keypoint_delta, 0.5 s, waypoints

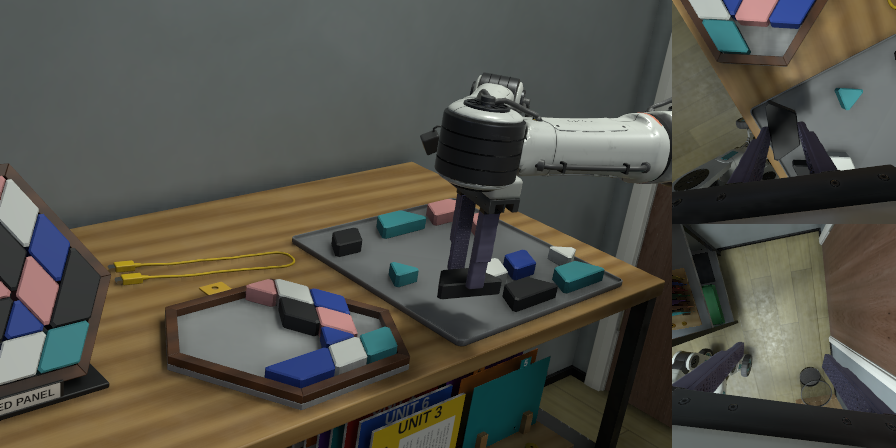R 968 466 1800, 0 100 0, 93 0 38, 128. L 257 607 1289, 0 100 0, -37 0 93, 46. Base. Camera 692, 4 39 92, 99 -11 0

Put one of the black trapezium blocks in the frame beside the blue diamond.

R500500500 L452500478536501493462501506 B500500500
